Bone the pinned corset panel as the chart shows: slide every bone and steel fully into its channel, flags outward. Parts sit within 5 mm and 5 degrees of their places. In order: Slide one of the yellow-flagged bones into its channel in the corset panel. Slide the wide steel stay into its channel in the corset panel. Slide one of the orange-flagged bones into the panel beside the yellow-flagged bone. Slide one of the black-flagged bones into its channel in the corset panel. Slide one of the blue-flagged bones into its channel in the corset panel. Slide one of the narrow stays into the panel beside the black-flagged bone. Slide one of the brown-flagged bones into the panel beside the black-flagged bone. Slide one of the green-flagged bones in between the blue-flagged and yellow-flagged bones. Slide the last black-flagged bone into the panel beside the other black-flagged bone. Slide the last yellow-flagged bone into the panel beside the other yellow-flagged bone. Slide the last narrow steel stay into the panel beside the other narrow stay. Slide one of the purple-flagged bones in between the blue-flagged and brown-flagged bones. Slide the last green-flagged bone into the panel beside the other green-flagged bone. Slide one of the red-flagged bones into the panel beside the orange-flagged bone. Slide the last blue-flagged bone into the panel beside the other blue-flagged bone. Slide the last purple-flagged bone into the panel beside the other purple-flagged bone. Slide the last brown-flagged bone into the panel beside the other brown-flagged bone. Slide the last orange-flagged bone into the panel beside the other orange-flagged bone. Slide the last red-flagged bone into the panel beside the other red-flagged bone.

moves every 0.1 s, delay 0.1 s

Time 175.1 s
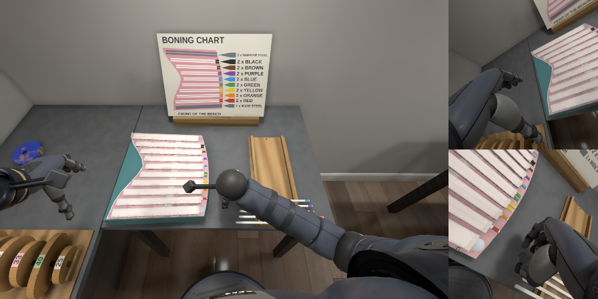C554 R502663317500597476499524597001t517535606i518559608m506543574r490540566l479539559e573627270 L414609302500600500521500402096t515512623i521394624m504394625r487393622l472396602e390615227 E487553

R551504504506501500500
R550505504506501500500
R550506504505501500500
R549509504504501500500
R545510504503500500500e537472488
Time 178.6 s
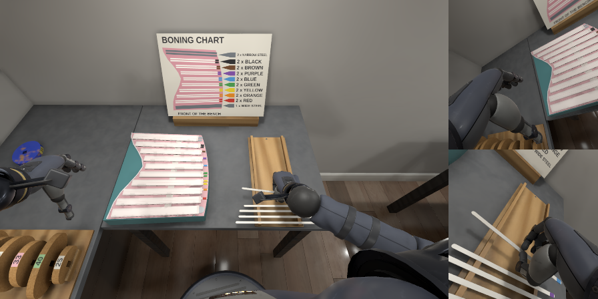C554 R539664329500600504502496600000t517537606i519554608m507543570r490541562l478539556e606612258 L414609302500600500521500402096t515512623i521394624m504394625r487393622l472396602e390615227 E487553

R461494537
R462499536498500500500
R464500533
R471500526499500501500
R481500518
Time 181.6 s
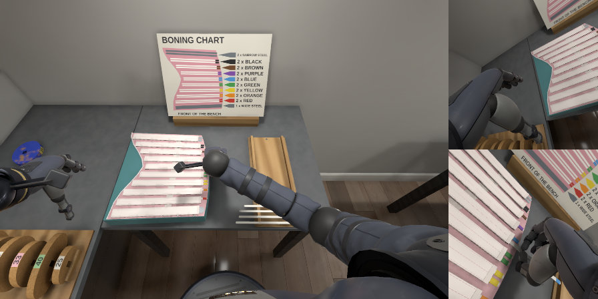C554 R488666350503600501488499599000t517537606i519554608m507543570r490541562l478539556e560624284 L414609302500600500521500402096t515512623i521394624m504394625r487393622l472396602e390615227 E487553

Rt500499500i500501500
Rt500498500i500503500
Rt500497500
hold
R501500499t500499500i499502500
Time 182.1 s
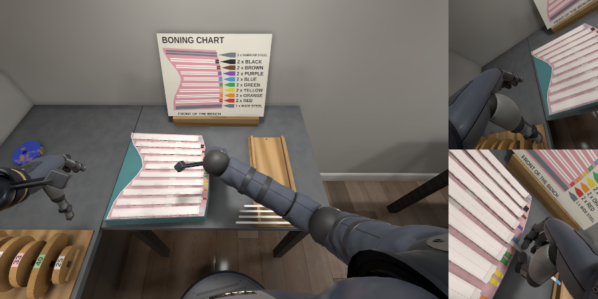C554 R489666350503600500488500599001t517535606i519557608m506543570r490541562l478539556e560624284 L414609302500600500521500402096t515512623i521394624m504394625r487393622l472396602e390615227 E487553

R504499499t500501500m500500502r500500502l500500501
R510498500t500501500l500500502
R519496501496502500500i500501500m500500502r500499503
R528494500492504501500m500500502r500500502l501500502
R536495498489505501500m500500502r500500502
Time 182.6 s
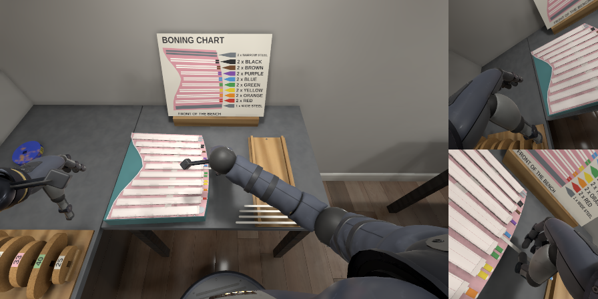C554 R495664350503600496490504599001t517535606i518559608m507543572r490541565l478539558e563624284 L414609302500600500521500402096t515512623i521394624m504394625r487393622l472396602e390615227 E487553

R540498495489505500500r500500501
R542500494490505500500
R541501494491505500500
R535502494492504500500e524494496
R527502495493503501500
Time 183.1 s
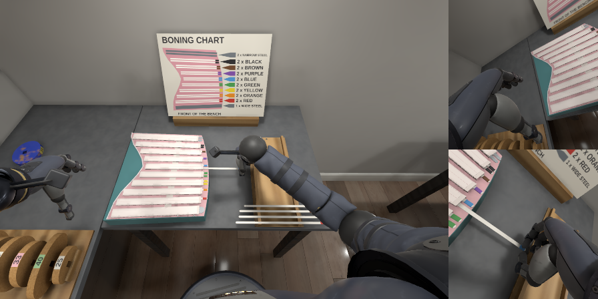C554 R516664346500598478500522598001t517535606i518559608m507543574r490541566l479539559e576622281 L414609302500600500521500402096t515512623i521394624m504394625r487393622l472396602e390615227 E487553

R514505497495502500500
R502507499
R491505500
R483502501
R472500501
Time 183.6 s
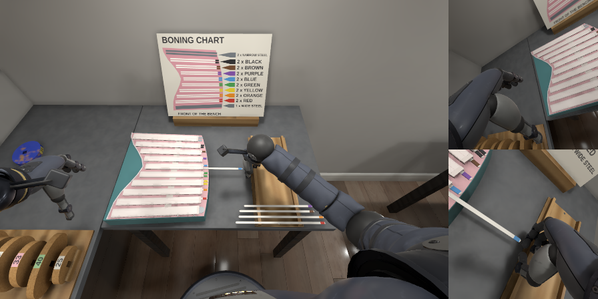C554 R519666345499596473502528596001t517535606i518559608m507543574r490541566l479539559e580621280 L414609302500600500521500402096t515512623i521394624m504394625r487393622l472396602e390615227 E487553

R463499500
R456498500
R456498501
R459498501
R465498500
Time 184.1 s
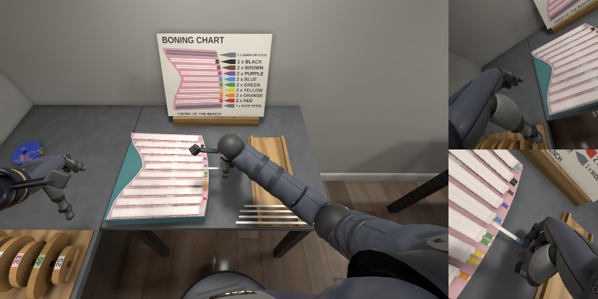C554 R498666346500596472502528596001t517535606i518559608m507543574r490541566l479539559e563623285 L414609302500600500521500402096t515512623i521394624m504394625r487393622l472396602e390615227 E487553

R474498500
R483497501
R490498501
R494498501
R496500500
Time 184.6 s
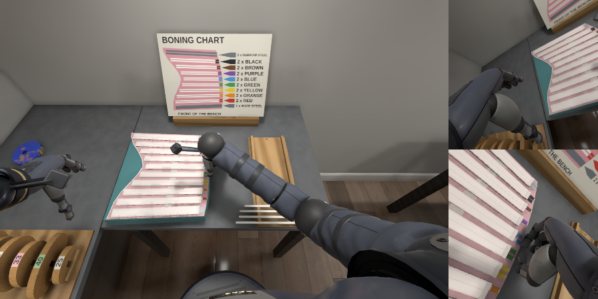C554 R487664346500596473502527596001t517535606i518559608m507543574r490541566l479539559e552622288 L414609302500600500521500402096t515512623i521394624m504394625r487393622l472396602e390615227 E487553

R496500500
R497500500
hold
hold
R506497498502500500500
R515493495504500500500
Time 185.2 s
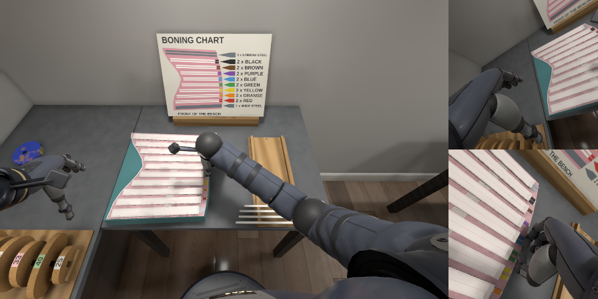C554 R486664346500596473502527596001t517535606i518559608m507543574r490541566l479539559e551622288 L414609302500600500521500402096t515512623i521394624m504394625r487393622l472396602e390615227 E487553

R531495488504500500500e534505489
R543498481504500500500
R550501476503500500500
R550503474503500500500
R549505474504499500500
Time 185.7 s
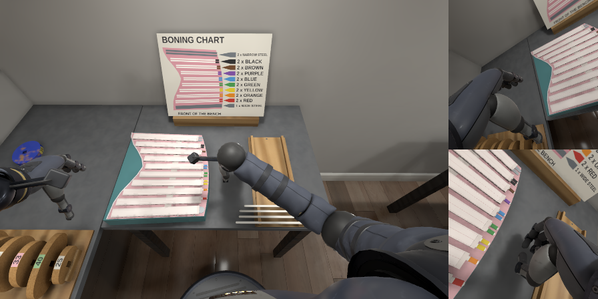C554 R503663339499598480502520598001t517535606i518559608m507543574r490541566l479539559e569625280 L414609302500600500521500402096t515512623i521394624m504394625r487393622l472396602e390615227 E487553

R549505474504500500500
R550505474503500500500
R550505475503500500500e552477470
R548508475503500500500e550472471
R544510476503500500500e543470472
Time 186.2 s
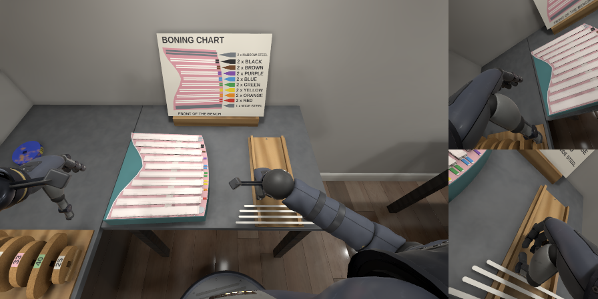C554 R530665325499599487502513599001t517535606i518559608m507543574r490541566l479539559e598618262 L414609302500600500521500402096t515512623i521394624m504394625r487393622l472396602e390615227 E487553

R533510482
R521508489
R510505496
hold
R500501500
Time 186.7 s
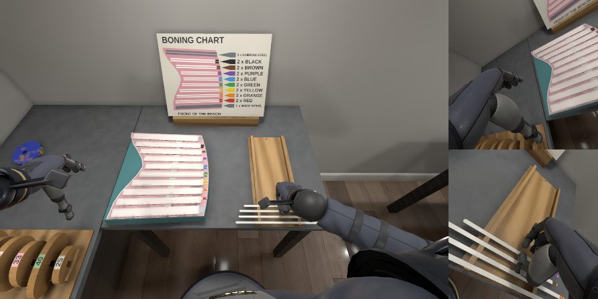C554 R546670317499599490502510599001t517535606i518559608m507543574r490541566l479539559e613607252 L414609302500600500521500402096t515512623i521394624m504394625r487393622l472396602e390615227 E487553

hold
hold
hold
R500505499500500499500
R500510498
R500509499
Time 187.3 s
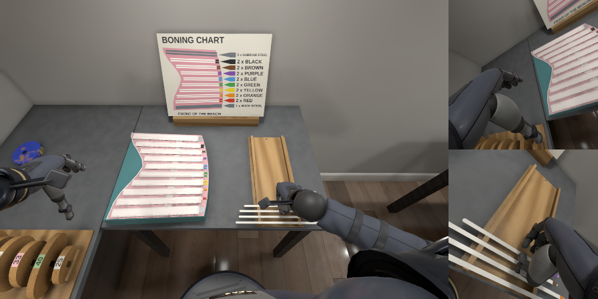C554 R545671316500599490502510599001t517535606i518559608m507543574r490541566l479539559e612608252 L414609302500600500521500402096t515512623i521394624m504394625r487393622l472396602e390615227 E487553

R501506500501500500500
R500503502508500500500
R500501503514500500500
R500499502510500500500
R500500501504500500500
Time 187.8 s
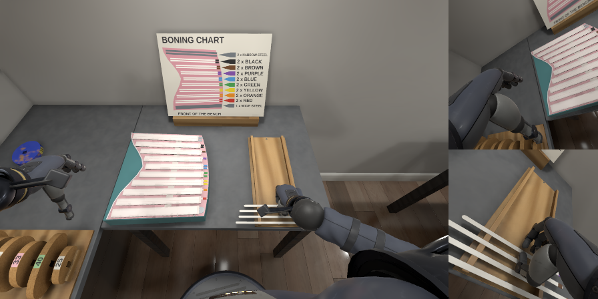C554 R546673317500600502502498600000t517536606i518559608m507543574r490541566l479539559e611609247 L414609302500600500521500402096t515512623i521394624m504394625r487393622l472396602e390615227 E487553

hold
hold
hold
Rt500504500i500495500
hold
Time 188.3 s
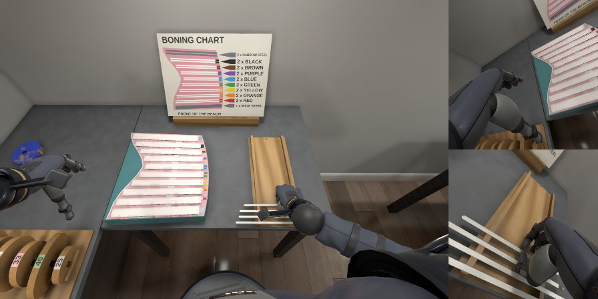C554 R546673318500600504502496600000t517536606i518559608m507543574r490541566l479539559e611609246 L414609302500600500521500402096t515512623i521394624m504394625r487393622l472396602e390615227 E487553

Ri500495500
Rt500498500i500499499
Rt501499499i501498498m500500499r500500499l500500499
Rt501501499i501497499m500500498r500500498l500500498
R500498500m500500497r500500497
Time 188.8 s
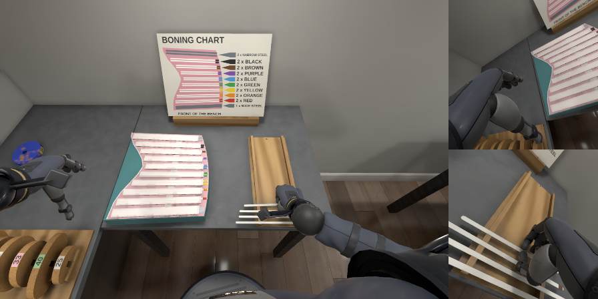C554 R546673318500600504502496600000t518537606i519555607m507543573r490541565l479539559e611609246 L414609302500600500521500402096t515512623i521394624m504394625r487393622l472396602e390615227 E487553

R500495500l500500498
R499488501r500500498
R497480504
R491477514t500502499m500500499
R480479527499500500500e484514526
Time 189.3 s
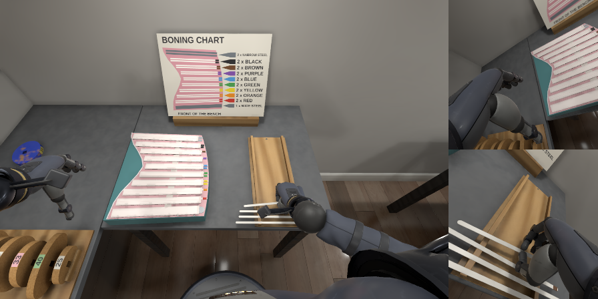C554 R545668318500600504502496600000t518537606i519554608m507543571r490541562l479539556e612608247 L414609302500600500521500402096t515512623i521394624m504394625r487393622l472396602e390615227 E487553

R472486537e473521534
R470494541499500500500e466522535
R469498542498500500500e462520535
R469499543e461516535
R470500541499501501500e463511533
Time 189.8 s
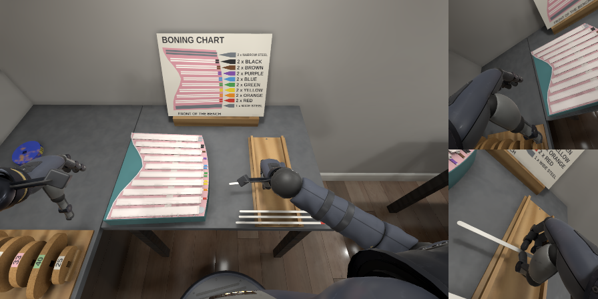C554 R532662337500600502502498600000t518537606i519554608m507543570r490540562l479539556e597618264 L414609302500600500521500402096t515512623i521394624m504394625r487393622l472396602e390615227 E487553

R472501538
R477500531
R484500521500500501500
R492500511
R498500504500500500500
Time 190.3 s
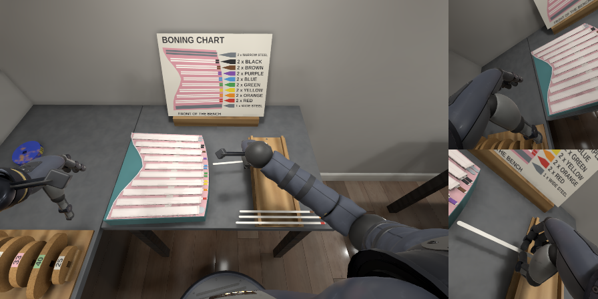C554 R518663356499600500503500600000t518537606i519554608m507543570r490540562l479539556e580622279 L414609302500600500521500402096t515512623i521394624m504394625r487393622l472396602e391615227 E487553

hold
hold
hold
R497500500501506500500
R494500500501510500500
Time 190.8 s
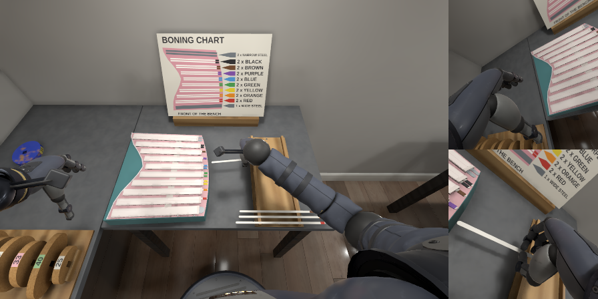C554 R517663357499600500504500600000t518537606i519554608m507543570r490540562l479539556e579622280 L414609302500600500521500402096t515512623i521394624m504394625r487393622l472396602e390615227 E487553

R491501499500508500500
R490503500500503499500
R489506501
R488507500
R487505500
